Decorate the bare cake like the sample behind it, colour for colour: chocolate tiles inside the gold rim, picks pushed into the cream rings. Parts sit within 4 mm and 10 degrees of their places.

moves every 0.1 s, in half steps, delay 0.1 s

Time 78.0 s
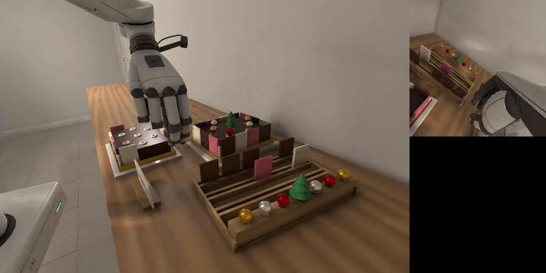C524 R486549359499600500543501410019t521547677i534587678m509587678r486557593l470556585e394450327

R575522466500504498500
R552526474
R531528482498502496500
R513520491
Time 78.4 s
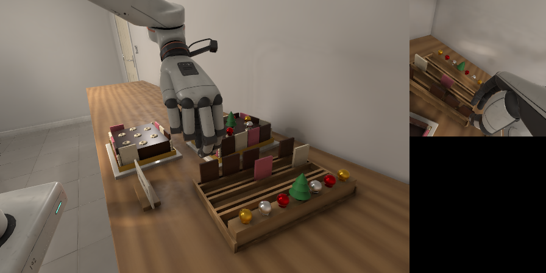C524 R500554353499600500541501409019t521547677i534587678m509587678r486557594l470556585e402452330

hold
hold
hold
hold
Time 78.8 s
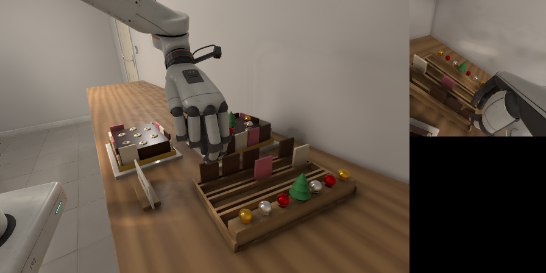C524 R501556352500600500540500409019t521547677i534587678m509587678r486557594l470556585e402452330

R500514500t500503500i500497500m500497500
R500530498t500505500i500495500m500495500
R498530498i500495500
R498518498t500504500i500495500m500495500
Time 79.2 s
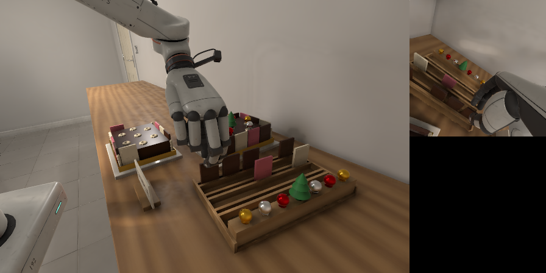C524 R501559352500600500540500409014t521549677i534584678m509584678r486557594l470556585e404453331

Rt500504500i500495500m500495500
Rt500504500i500495500m500495500
Rt500504500i500494500m500495500
Rt500501500i500499500m500499500
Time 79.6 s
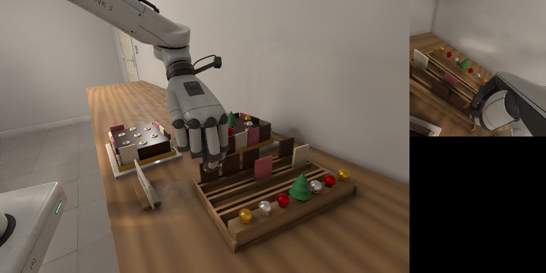C524 R501562352500600500540500409004t521553677i534578678m509578678r486557594l470556585e404453332

Rt501505498i499498499m499498499r500500499l500500499
R498496500t501510497i499497498m499497498r500500496l501500496
R498470500t501511496i499496498m499496497
R498438500r500500496l501501496
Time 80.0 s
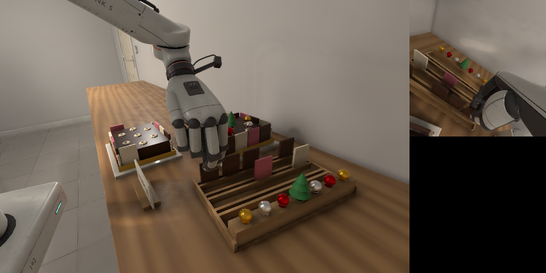C524 R501561352500600500540500408002t521554677i534577678m509578678r486557592l470556584e404453332

R492414501t501510497i499494498m500495498r500500496l501501496
R481406509500496500500r500500496
R454426526500494500500r500501496l501501497
R428452544500494500500r499501496l500501497
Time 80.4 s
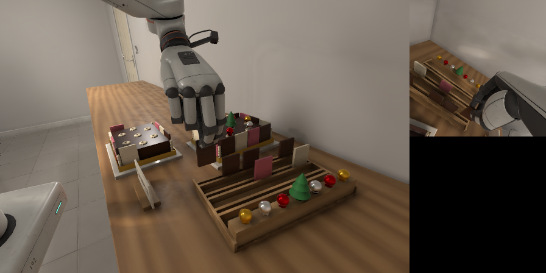C524 R499545353501600500542500409002t521554676i534577678m509578678r487557587l470557578e398451328

R411480555500494502500
R407498557500494502500r499501496l500501497
R405508557500494502500
R407508557502494502500r500502498l500501497
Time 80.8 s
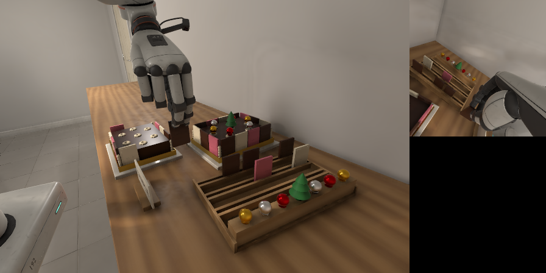C524 R482539365501600499546499411001t521554676i534577678m509578678r486557583l470558575e389449324

R412508553502496504500
R418508550502496504500r500502499
R437508539500496504500
R452506528500496502500r499502499
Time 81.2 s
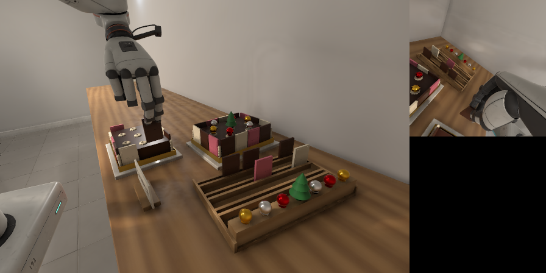C524 R463540376501600500549499413001t521554676i534577678m509578678r486559580l469559572e384449322

R475504514502498502500
hold
hold
R496514506
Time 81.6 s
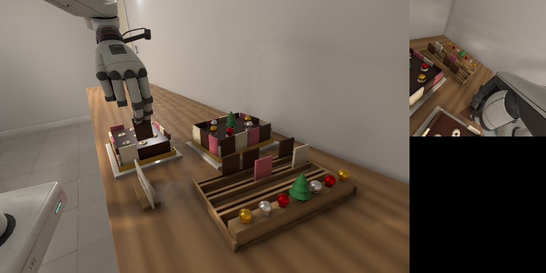C524 R456541380501600500550499414001t521554676i534577678m509577678r485561580l469559572e384449323

R493528513
R493542511
R496548502
R496548498
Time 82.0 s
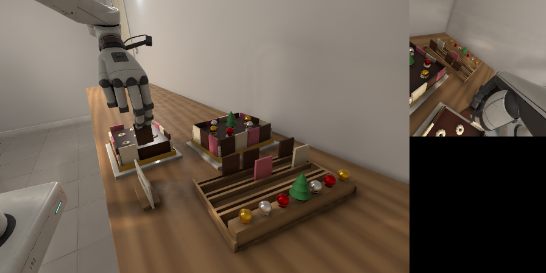C524 R455547383500600499550499413001t521554676i534577678m509577678r485561580l469559572e385449326

R496544498
R496538500
R498534500
R500524500
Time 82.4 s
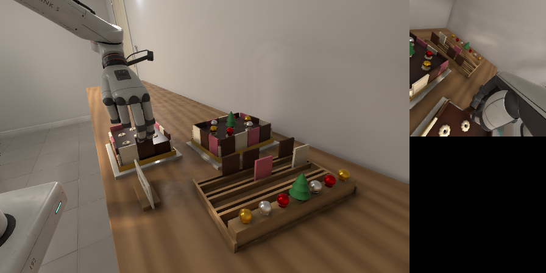C524 R455557383500600500550499413001t521554676i534577678m509577678r485561580l469559572e387449329

R500512498
R498504498
hold
hold
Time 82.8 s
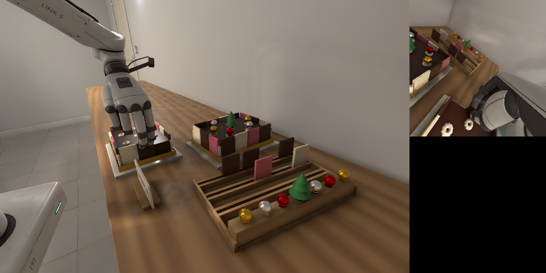C524 R455561383500600500550500414001t521554676i534577678m509577678r485561580l469559572e388450330

R500502498t501508498i499496499m500496498
R500504498t500503499i500499499m500499499
Rt500499500i500501500m500501500
Rt500499500m500502500
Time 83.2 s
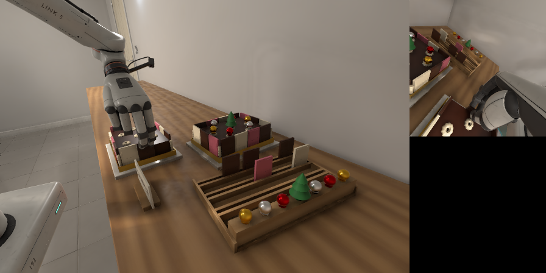C524 R455561383500600500550500414002t521554677i534577678m509577678r485561580l469559572e388450330

Rt500498500i500502500m500502500
R500496498t500498500i500503500m500503500
R500476498t500494500i500507500m500506500r500499502l500499502
R504452496t500494500i500507500m500507500r500498506
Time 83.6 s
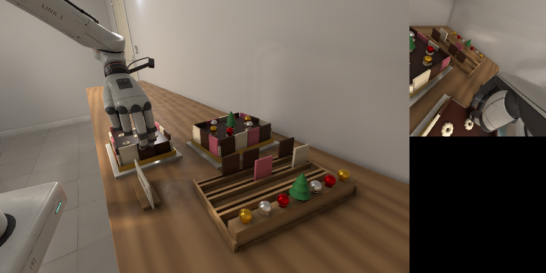C524 R455561383500600500550500414007t521552677i535580678m509580678r485561580l469559572e388450330

R523434490500502500500i499505500r500498505l501497507
R546430480500504500500r500498509l501499505
R571452469500506500500l502497505
R589480461500506500500r500499507l501498504
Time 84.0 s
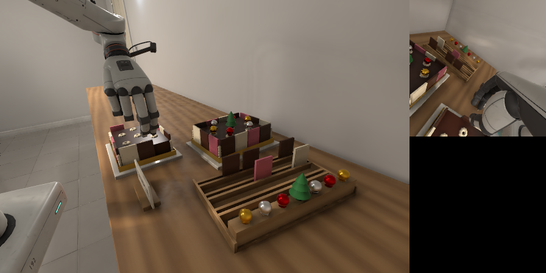C524 R459549381500600500549500413019t521546677i534586678m509587678r486558586l469556578e386449326

R598500458r500500503l501498504
R600508456500504498500r500500503
R598512458498504498500l500501502
R598512458498504498500
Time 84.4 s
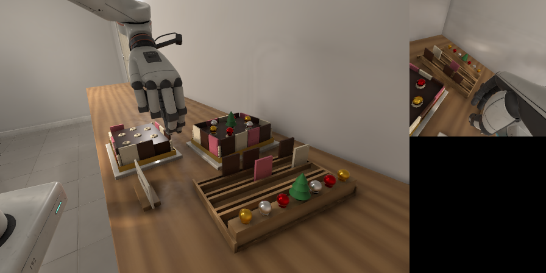C524 R480547373499600501546501411019t521546677i534586678m509587678r486557593l470554583e393450329

R596512457500506498500l500501501
R596512457
R590516459498504496500
R577522464498504496500
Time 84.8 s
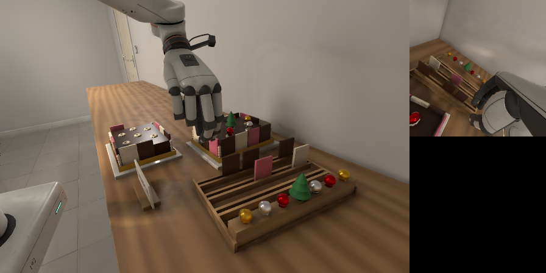C524 R503550363498600500542501409019t521546677i534586678m509587678r486557594l469555584e407454335

R556528474
R533530485500502498500
R513518493
hold
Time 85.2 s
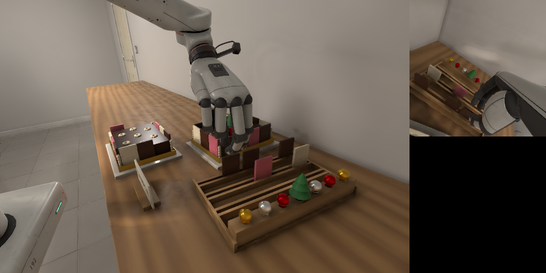C524 R514555358499600500541501409019t521546677i534586678m509587678r486557594l469555584e413457336

hold
R500498498500500498500
R500502498t500503500i500497500m500497500
R498514498t500505500i500495500m500495500
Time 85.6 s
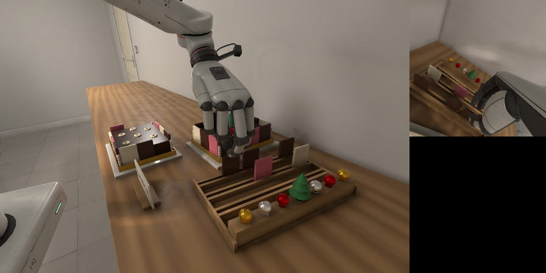C524 R514556358500600500540500409019t521546677i534586678m509587678r486557594l469555584e414457336

R498526500t500505500i500495500m500495500
R498526500t500505500i500495500m500495500
R498516498t500504500i500495500m500495500
R498506498t500504500i500495500m500495500
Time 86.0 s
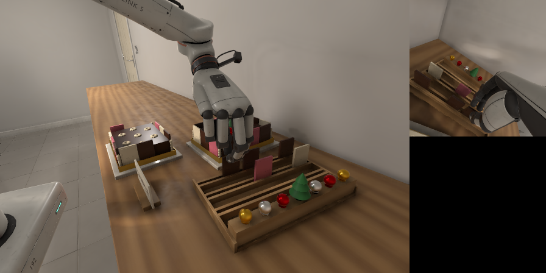C524 R514560358500600500540500409009t521551677i534581678m509582678r486557594l469555584e415458337

Rt500504500i500494500m500495500
Rt500501500i500499500m500499500
Rt501505498i499498499m500499499r500500498l501500499
Rt501510497i499497498m499497498r500500496l501501496
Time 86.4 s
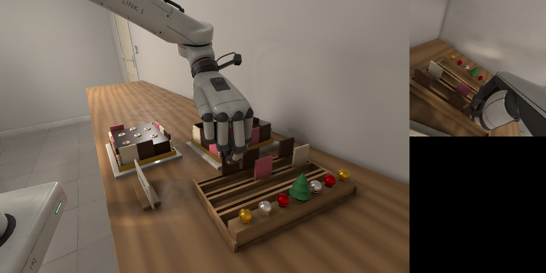C524 R514561358500600500540500409003t521553677i534577679m509577679r486557594l469555584e415458337

R500494498t501511496i499495497m499496497r500500496
R500468498i499495498r500500496l501501496
R498438500t501510497i499494498m500495498r500500496l501501497
R492412503r500500496l501501497
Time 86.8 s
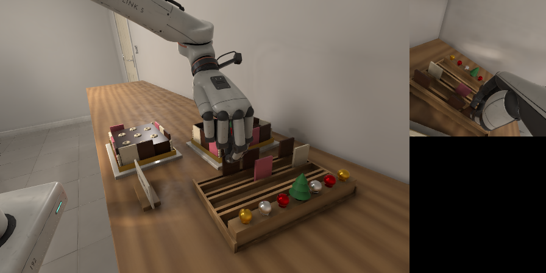C524 R515559358500600500540500408002t521555676i534577678m509578677r486557590l470556580e414458337

R481404513500498500500r500501496l500501497
R457424533500496500500r500501496l500501497
R434450553
R421478564500498500500r500501496l500501497
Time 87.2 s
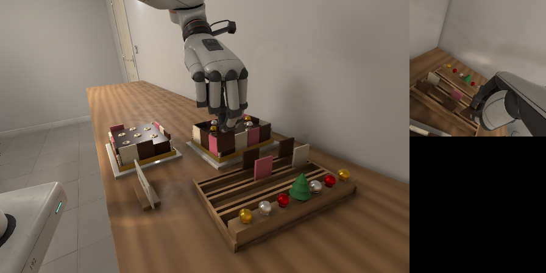C524 R510541362501600500542500409002t521554676i534577678m509578678r486558585l470558576e407454334

R414492569500496502500
R412502567
R414504567500498502500r499502498l500501499
R414504567
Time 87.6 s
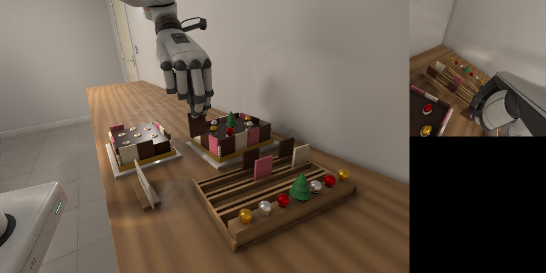C524 R492538376501600500544499410001t521554676i534577678m509578678r486559581l469559573e400453335

R414504567502496502500
R414504567
R412504567502496502500
R414504567
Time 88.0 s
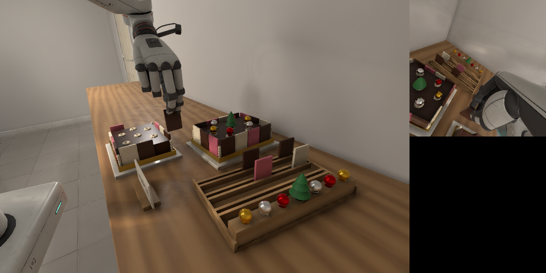C524 R472539394501600500546499411001t521554676i534577678m509578678r486560580l469560572e394452339

R412504567
R414506567502498504500
R414506569502496504500
R417504566500496502500
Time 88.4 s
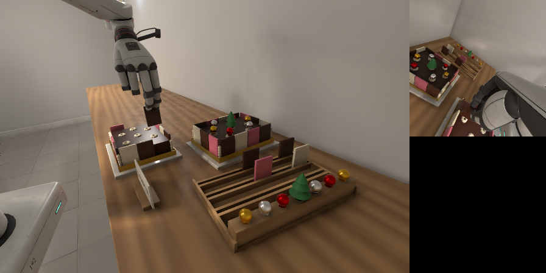C524 R455539407501600500547499412001t521554676i534577678m509578678r486560580l469560572e392453343

R415504565
R417504566502496502500
R425504558
R440504545
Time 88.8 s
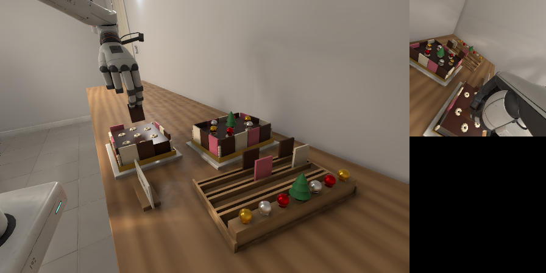C524 R437540422501600499549498413001t521554676i534577678m509578678r486560580l469560572e390456352

R457504533502498502500
R476500518
hold
hold
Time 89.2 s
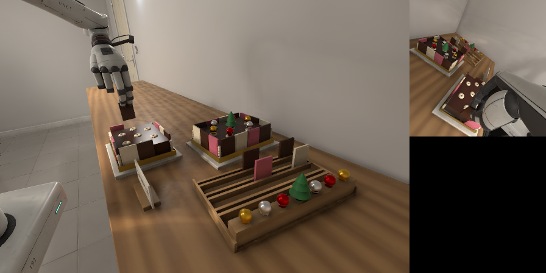C524 R427541430501600499550499413001t521554676i534577678m509578678r486560580l469560572e388458357

R500500496502500502500
hold
hold
R504512496496502500500
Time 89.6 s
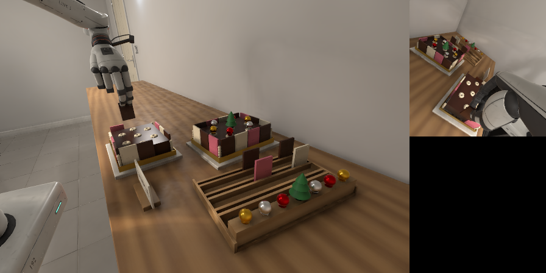C524 R427541430500600500550500413001t521554676i534577678m509578678r486560580l469560572e388458356

R508528495494502500500
R506542496496502500500
R502548496
R498548494
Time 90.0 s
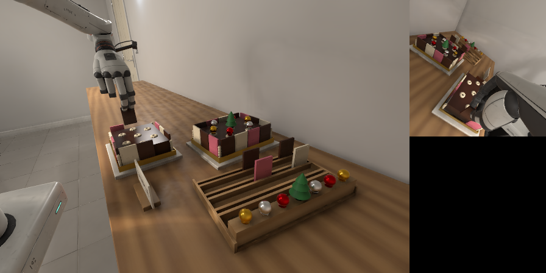C524 R429547429500600497549497413001t521554676i534577678m509578678r486560580l469560572e389460359

R499544492500500500500
R498538494
R500532496
R500522498
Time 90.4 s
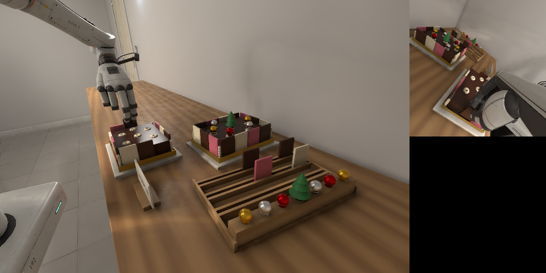C524 R429557428500600496549497413001t521554676i534577678m509578678r486560580l469560572e389461362

R500512498
hold
R500500498
hold
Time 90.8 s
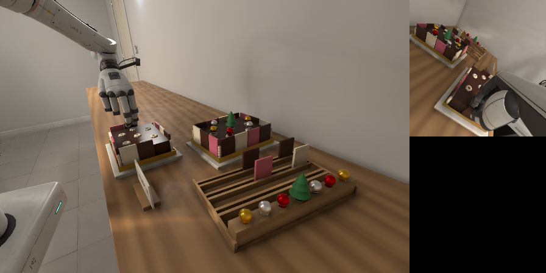C524 R429560428500600497549497413001t521554676i534577678m509578678r486560580l469560572e389462362

hold
R500502498t501508498i499496499m500496498r500501499
R500504498t500503499i500499499m500499499
Rt500499500i500501500m500501500r500499500
Rt500499500m500502500r500499500
Rt500498500i500502500m500502500
R498496496t500498500i500503500m500503500
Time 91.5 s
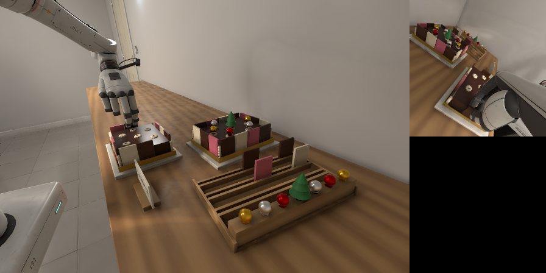C524 R429561428500600497549497413004t521553677i534578678m509579678r486560580l469560572e389462363

R498476496t500494500i500507500m500506500r500500502l500499502
R502452496i500507500m500507500r500499502l500500504
R521432490r500498508l500498505
R544426479500502500500r500499506l501497508
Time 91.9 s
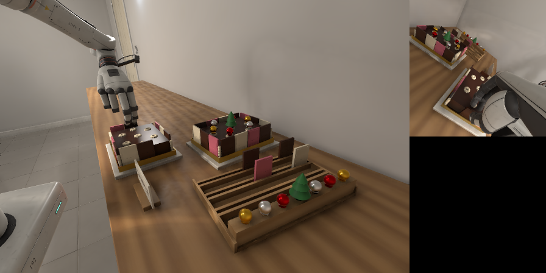C524 R429556428500600497549497413015t521548677i534584678m509585678r486559582l468559574e389461361

R569446465r500499505
R588474457500502500500r500500503l501500504
R596492453r500500503l501500502
R596500451500502498500r500500503l501500502
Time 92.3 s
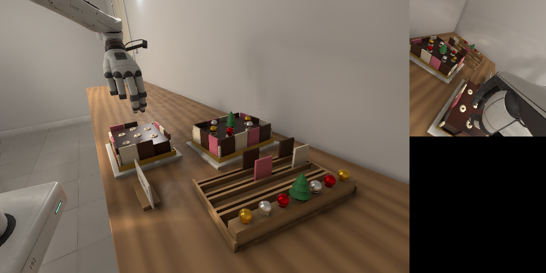C524 R445545420499600498548498412019t521547677i534586678m509587678r486558589l469557582e394457353

R594504451r500500503
R594504453500502498500r500500503l500499502
R596504451500502498500
R596504451500502498500
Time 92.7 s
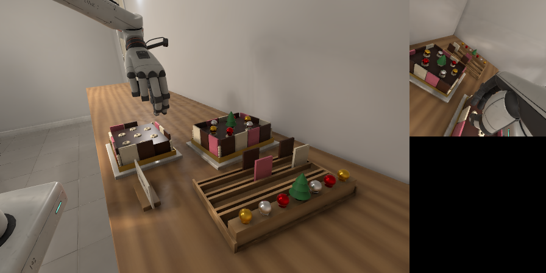C524 R466546410499600498547499412019t521547677i534586678m509587678r486558593l470556584e400458351

R592504453500502498500
R594504451500502496500l501500500
R594504451500502496500
R596502451500502498500
